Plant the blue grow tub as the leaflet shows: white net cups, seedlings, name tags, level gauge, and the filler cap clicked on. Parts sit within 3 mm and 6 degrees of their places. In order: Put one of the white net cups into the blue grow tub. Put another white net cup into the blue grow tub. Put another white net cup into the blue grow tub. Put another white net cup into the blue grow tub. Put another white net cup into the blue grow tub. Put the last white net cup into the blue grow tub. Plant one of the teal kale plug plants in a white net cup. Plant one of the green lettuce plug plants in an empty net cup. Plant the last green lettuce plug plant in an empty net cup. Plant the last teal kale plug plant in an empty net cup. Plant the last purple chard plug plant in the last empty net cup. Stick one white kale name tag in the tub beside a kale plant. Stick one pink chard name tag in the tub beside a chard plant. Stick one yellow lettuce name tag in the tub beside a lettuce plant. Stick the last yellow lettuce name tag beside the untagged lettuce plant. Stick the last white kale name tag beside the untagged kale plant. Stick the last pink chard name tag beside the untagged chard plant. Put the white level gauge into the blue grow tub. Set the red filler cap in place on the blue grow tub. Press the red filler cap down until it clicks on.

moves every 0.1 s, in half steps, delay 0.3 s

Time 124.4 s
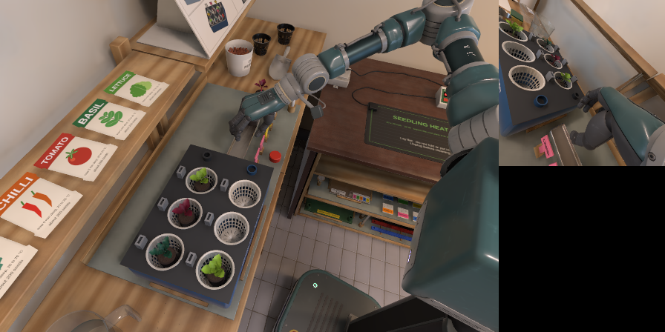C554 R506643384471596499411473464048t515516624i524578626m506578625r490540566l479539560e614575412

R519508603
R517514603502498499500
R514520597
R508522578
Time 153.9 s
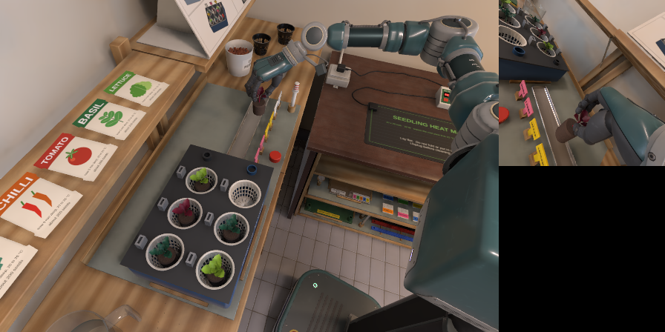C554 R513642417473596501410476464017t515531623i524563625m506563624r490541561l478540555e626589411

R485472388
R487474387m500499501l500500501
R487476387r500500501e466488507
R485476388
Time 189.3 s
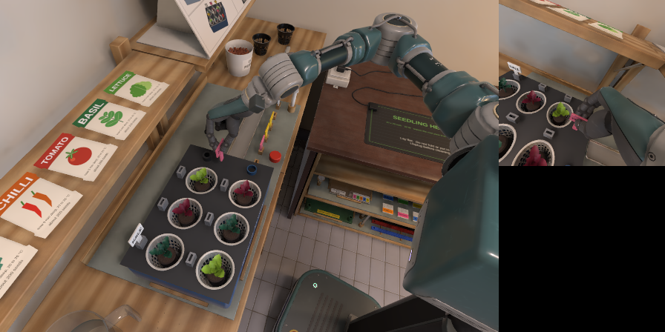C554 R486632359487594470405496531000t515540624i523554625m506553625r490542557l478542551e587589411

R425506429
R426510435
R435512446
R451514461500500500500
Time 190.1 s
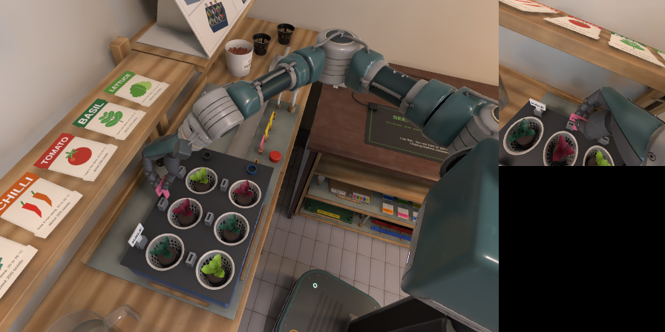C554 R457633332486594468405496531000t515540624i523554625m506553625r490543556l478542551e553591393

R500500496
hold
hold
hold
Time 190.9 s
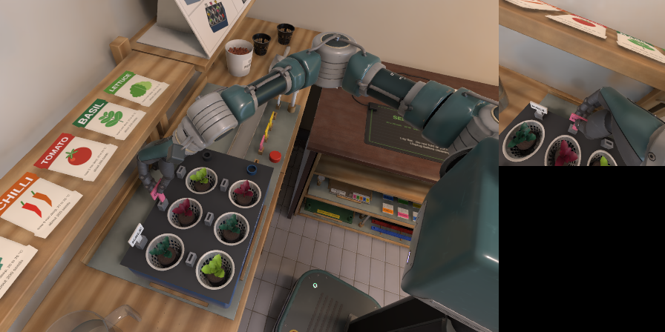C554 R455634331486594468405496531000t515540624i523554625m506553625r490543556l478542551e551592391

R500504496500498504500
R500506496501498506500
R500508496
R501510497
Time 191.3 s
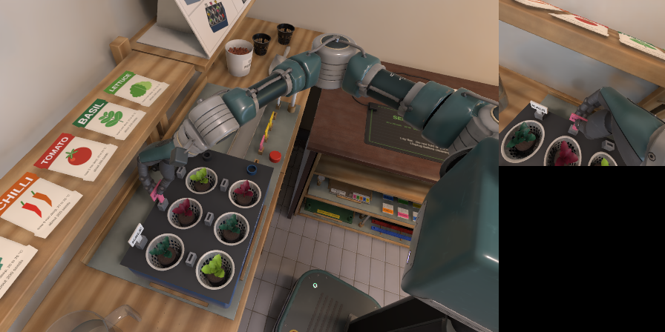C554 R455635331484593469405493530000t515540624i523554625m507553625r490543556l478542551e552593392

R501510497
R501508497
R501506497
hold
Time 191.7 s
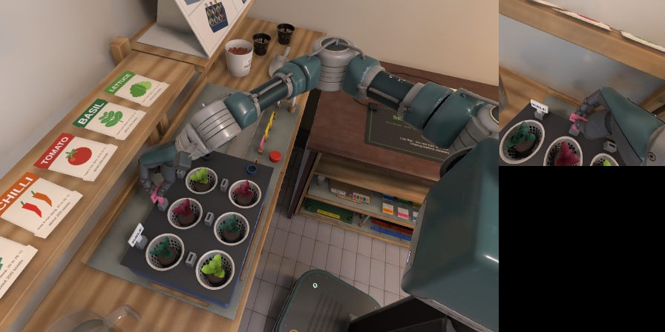C554 R455637331482593469405491529000t515540624i523554625m507553625r490543556l478542551e552595392

hold
hold
R501506497
R501512497e499500498
R501516497
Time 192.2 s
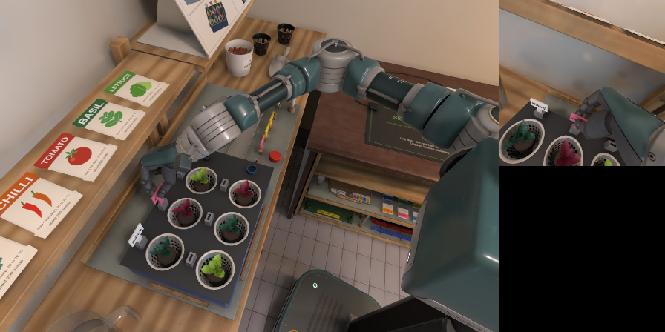C554 R455638331482593469405491529000t515540624i523554625m507553625r490543556l478542551e552596392

R501512497
R501510497
hold
hold
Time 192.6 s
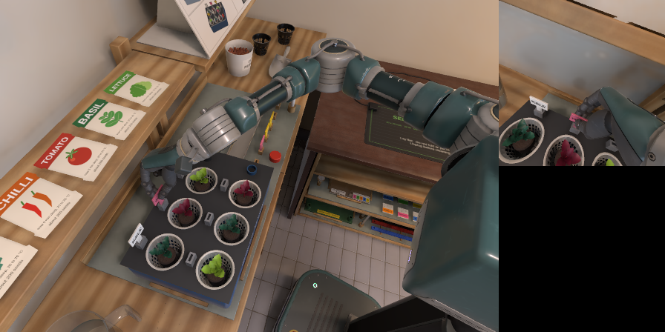C554 R455641331482593469405491529000t515540624i523554625m507553625r490543556l478542551e552596392

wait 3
R501502497
hold
hold
Rt501509497i500495498m499494497
Rt499500500i500499500m500499500
Rt500499500i500501500m500501500
Rt500499500i499502500m500502500
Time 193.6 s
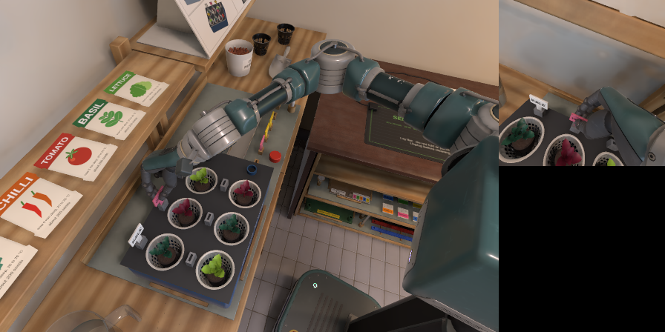C554 R455641331482593469405491529000t515540624i523554625m507553625r490543556l478542551e552597392

Rt500499500i500503500m500503500
Rt500498500i500503500m500503500
Rt500491500i500508500m500510500r500498503l500499503
Ri500508500r500499503
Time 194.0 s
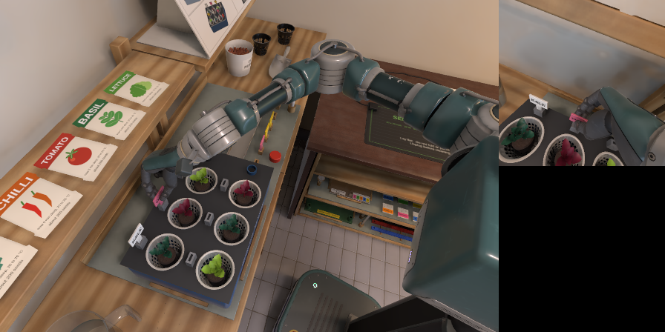C554 R455642331482593469405491529003t515537624i523555625m507555625r490543556l478542551e552597392

Rm499507500r500498506l501498506
R501498497l500499504
Rl500500503
Rr500500502l500500502
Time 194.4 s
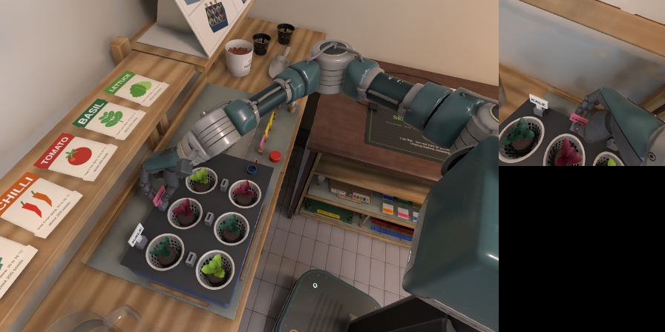C554 R455642331482593469405491529017t515531624i523563625m507563625r490542558l478541553e552597392

R503488501r500500502
R505466506r500500502l501500502
R516458526r500500502
R536466554l501500501
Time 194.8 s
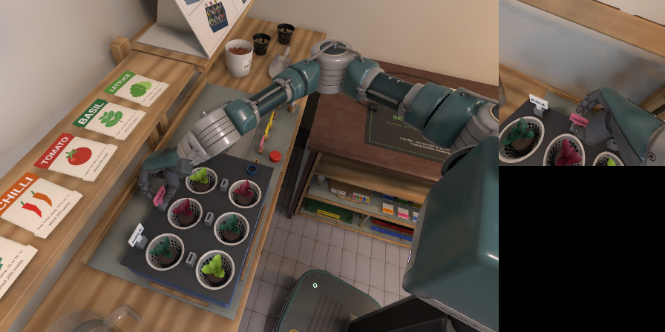C554 R455642331482593469405491529022t515528624i523565625m506566625r490541563l478540557e552597392

R554484574e567486550
R564500581r500499501e579490552
R567514579
R568522576501500497500
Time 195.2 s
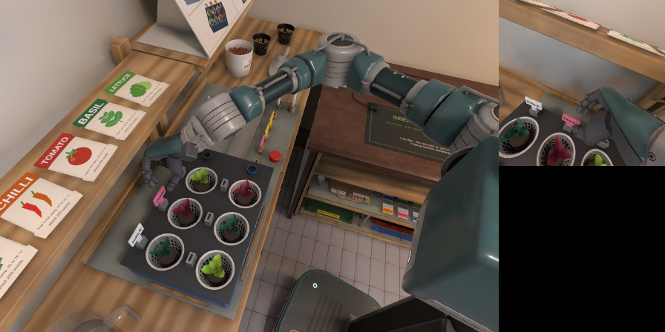C554 R458635337482593469405491529022t515528624i523565625m506566625r490541565l479540559e557593396

R569524574
R569524574498502496500
R570526575e591500524
R570526575e591492520
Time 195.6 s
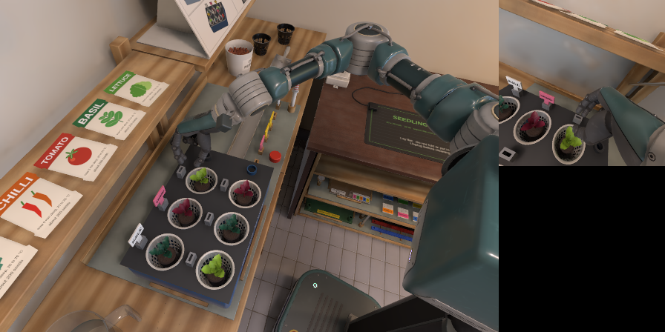C554 R472637355481593469405491529022t515528624i523565625m506566625r490540566l479540559e576593407

R571526573501500497500e588492514
R571524573
R571524573499500498500
R571526573498500496500
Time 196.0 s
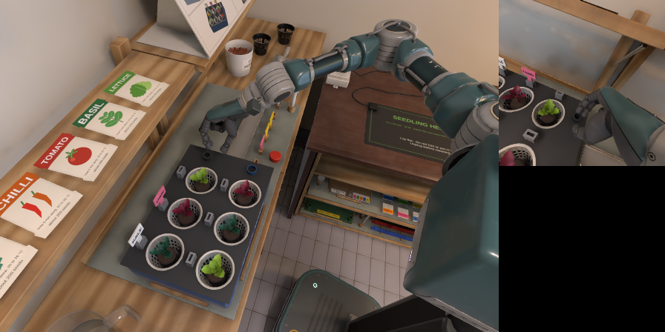C554 R487642371482593469405492530022t515528624i523565625m506566625r490540566l479540559e595593412

R571528573
R569526574
R569530572501500497500
R567532568
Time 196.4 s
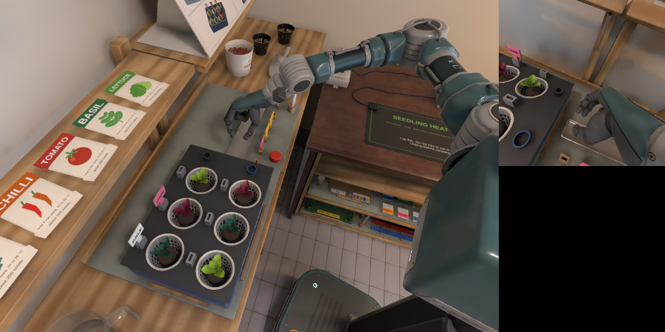C554 R502648387484594469405494530022t515528624i523565625m506566625r490540566l479540559e613592413

R557532557499502498500
R542528542
R524520524
R510512508
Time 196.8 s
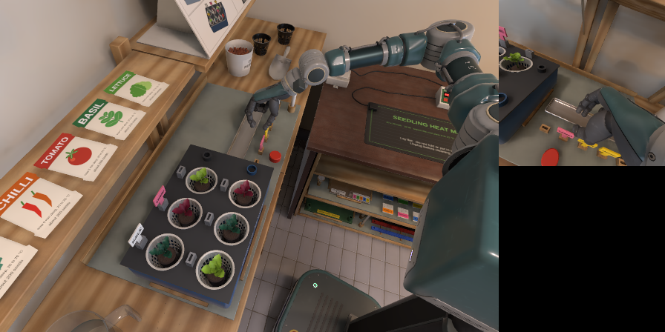C554 R516654403485594469405495531022t515528624i523565625m506566625r490540566l479540559e627592411

hold
hold
hold
hold
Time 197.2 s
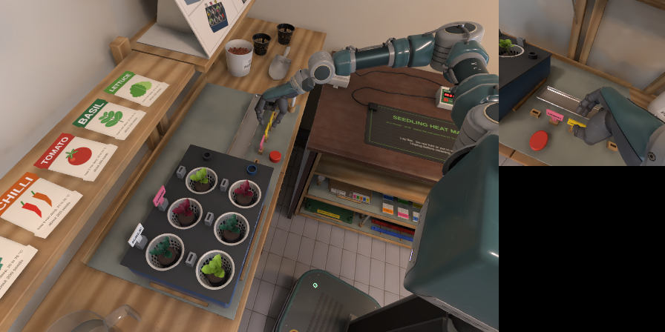C554 R522659410485594469405496531022t515528624i523565625m506566625r490540566l479540559e631592410

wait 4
R500510496t500504500i501496500m500495500
R501522497502498499500t500505499i500497499m500497499r500500499
R501530497t500501500i500498500m500498500r500501500
R501530497t500501500i500499500m500499500
R500520496t501508498i500495499m500495499r500500498l500500499
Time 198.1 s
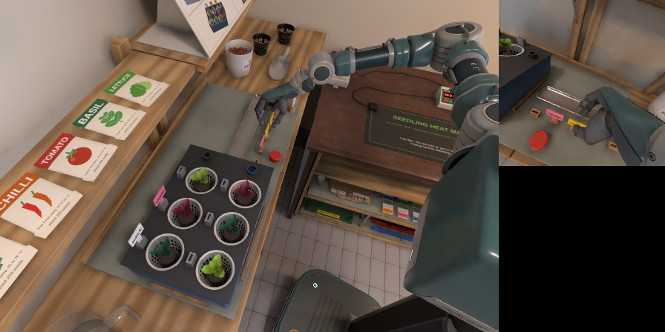C554 R522660410485594469405495531021t515529624i523564625m506565625r490540566l479540559e631592410

R500508496t500499500i500499500m500499500r500499500l500499500
Rt501506498i499497499m500497498r500500499l500500499
Rt499497502i500502501m500502501r500500501l500500501
Rt500501500i500499500m500499500
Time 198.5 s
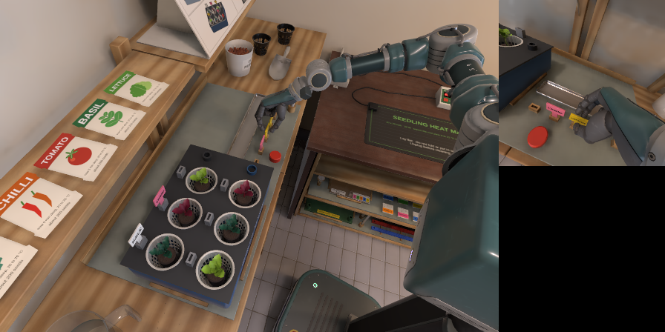C554 R522666410486594469405496531013t515533624i524561625m506561625r490540566l479540559e629594410

Rt500506498i500497499m500497499r500501498l500500498
Rt500501500i500498500m500498500r500500501l501500500
Rt500501501i500497501m500497501r500500501l500500501
R501498497
Rt500502501i500496500m500496500
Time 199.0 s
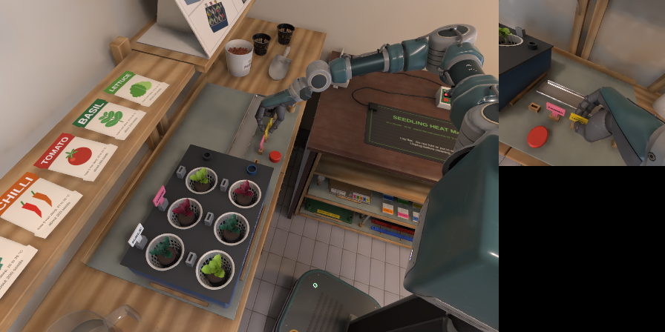C554 R522666410486594469405496531008t515536623i523559625m506559624r490540565l479539559e629594410

Rt500503501i500494500m500495500
Rt500504500m500495500
Rt500504498i500498499m500499499
Rt501513495i499496497m499496497r500500498l501500498
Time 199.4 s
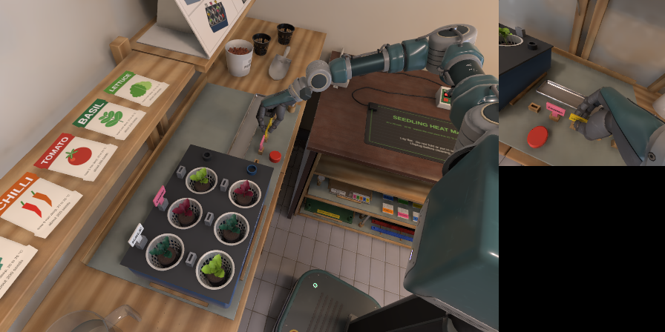C554 R522666410486594469405496531004t515537624i523556626m506556625r490540566l478539560e629594410

Rt502520491i498493496m499493495r500500497
Rt502521491i498491496m499491495l501500497
R500494496i498490496r500500497
R498478496t502519493r500500497l501500497
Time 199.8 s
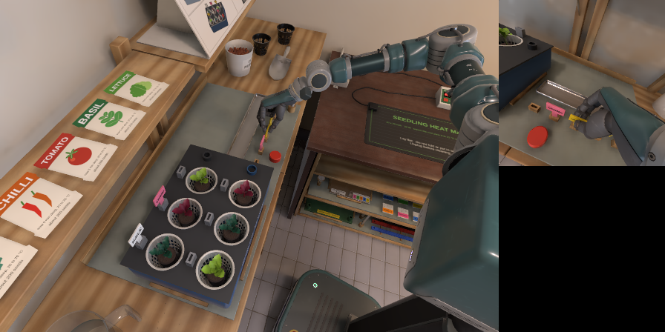C554 R522666410486594469405496531000t515538624i524553625m506554625r490540566l479539560e629594410

R495456494i497490496r500500497
R477436484m500491495r500500497l500500498e491482504
R455426470r500500497l500500498
R438432452
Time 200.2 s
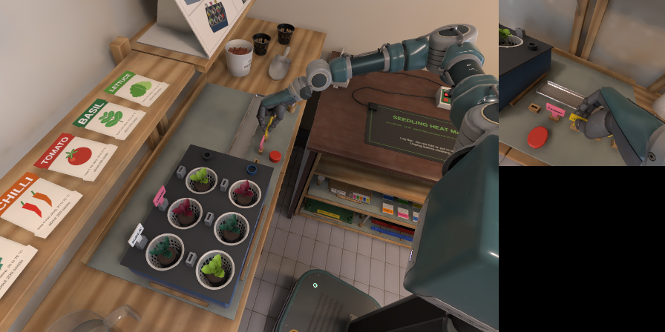C554 R522664410486594469405496531000t515540624i524553625m506554625r490540562l479539556e630594410

R430444435r500501498l500501498
R426452426501502502500
R425456420
R427460419r499501499l500501499
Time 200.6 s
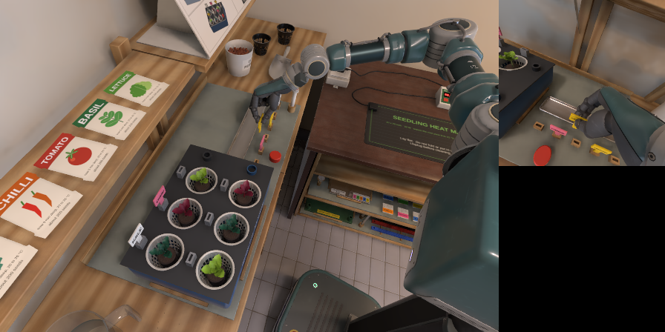C554 R514651404486594469405496531000t515540624i523554625m507554625r491540559l479539553e625591411

R426462417e417494501
R425466418e408488496
R425468418t503519492r500501499l500501499
R425472418
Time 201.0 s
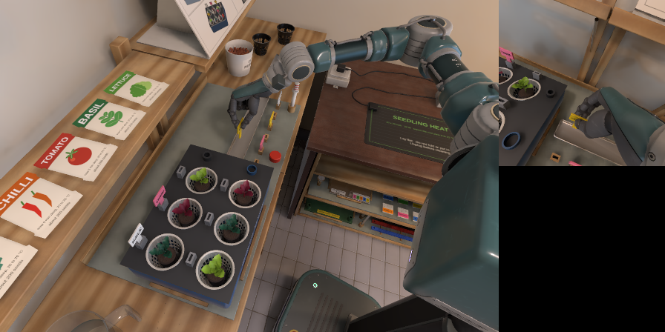C554 R498642389485594469405495531000t515540624i523554625m507554625r490541557l479541552e610591413

R423474419499500503500
R420482422
R421490429500500500500
R434500443e420498465
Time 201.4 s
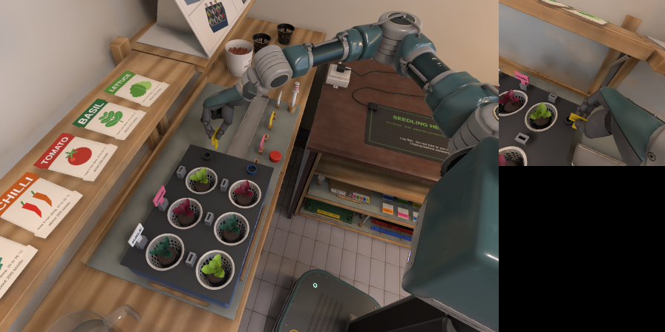C554 R482635372485594469405495531000t515540624i523554625m507554625r490542556l478542551e590589411

R451508461500500500500e443500471
R476508482500500500500
R495506494
hold
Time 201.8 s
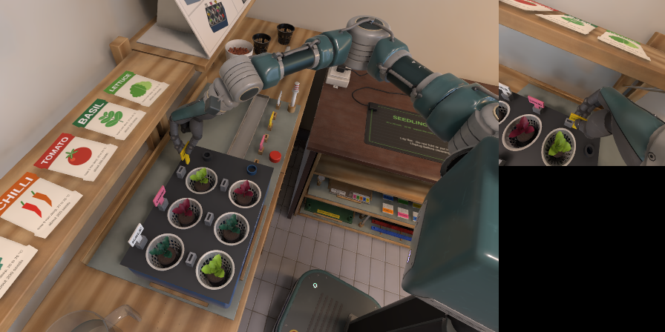C554 R466633357485594468405496531000t515540624i523554625m507554625r490542556l478542551e570589404

hold
hold
hold
R501500497
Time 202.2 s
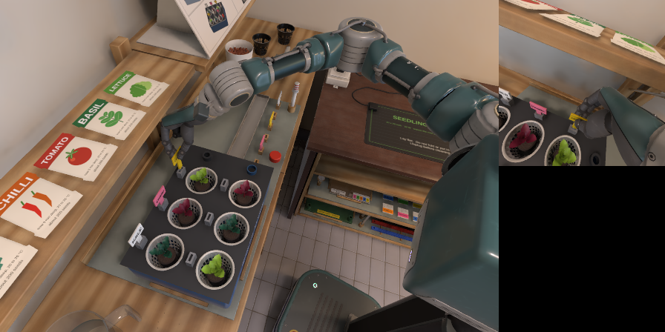C554 R463634355486594468405496531000t515540624i523554625m507554625r490542556l478542551e567589403

R501502497
hold
hold
hold
R501504497
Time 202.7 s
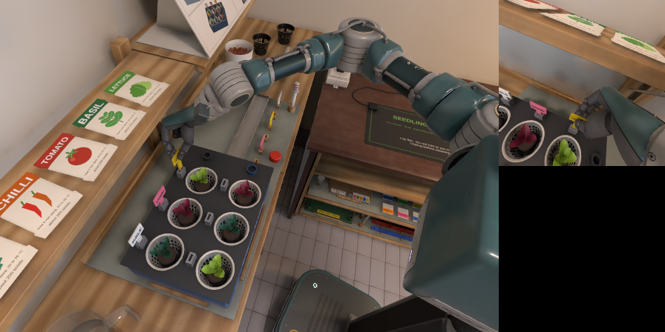C554 R463635355486594468405496531000t515540624i523554625m507554625r490542556l478542551e567589403

R501510497503498501500
R501512497
R500510496
R501510497
R501510497
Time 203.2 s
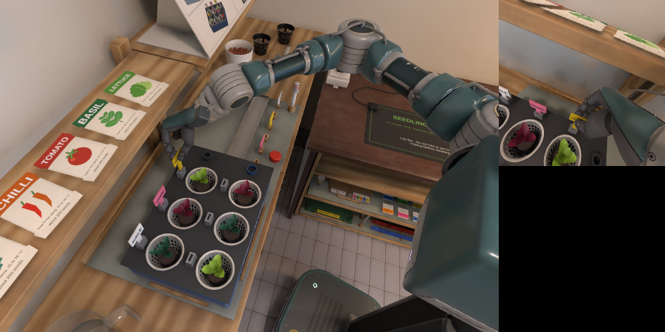C554 R463636355485594469405495530000t515540624i523554625m507554625r490542556l478542551e567590403

hold
hold
hold
R501506497
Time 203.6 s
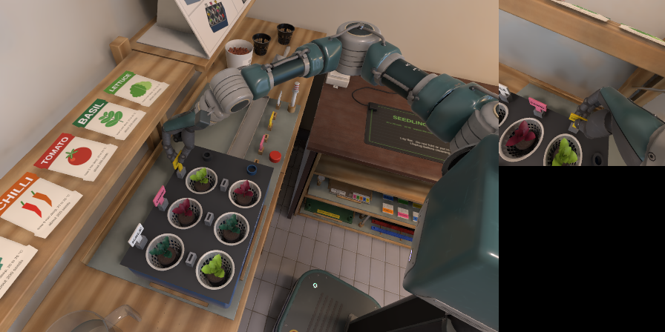C554 R462638355485594469405495530000t515540624i523554625m507554625r490542556l478542551e567591403

R501512497
R501516497
R501514497
hold
R501502497
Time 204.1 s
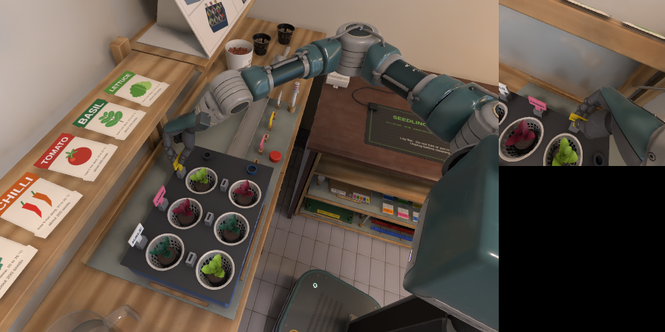C554 R462640355485594469405495530000t515540624i523554625m507554625r490542556l478542551e567592402

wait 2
Rt501510497i499494498m499495498
Rt499500500i500499500m500499500
Rt500499500i500501500m500501500
Rt500499500i500502500m500502500
